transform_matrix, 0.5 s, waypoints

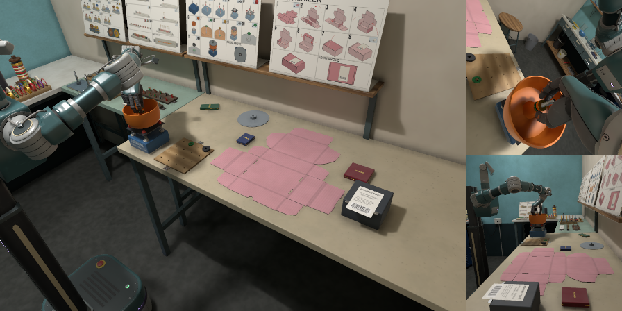R 515 -46 187, 1 1 -100, -82 -57 -1, 28, tips 15 25 125, 24 68 126, 6 68 125, -10 40 66, -22 39 59. Base. Camera -202 -1170 834, 60 53 -60, 61 -79 -9
matrix: 0.569 -0.822 0.008 0.515 -0.822 -0.569 0.006 -0.046 -0.001 -0.010 -1.000 0.187; gripper: 0.028; thumb: 0.015 0.025 0.125; index: 0.024 0.068 0.126; middle: 0.006 0.068 0.125; ring: -0.010 0.040 0.066; little: -0.022 0.039 0.059
base: 0.000 0.000 0.000

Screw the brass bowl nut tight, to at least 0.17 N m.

matrix: 0.595 -0.804 0.006 0.517 -0.804 -0.595 0.000 -0.047 0.003 -0.005 -1.000 0.186; gripper: 0.020; thumb: 0.015 0.030 0.125; index: 0.024 0.063 0.126; middle: 0.006 0.065 0.125
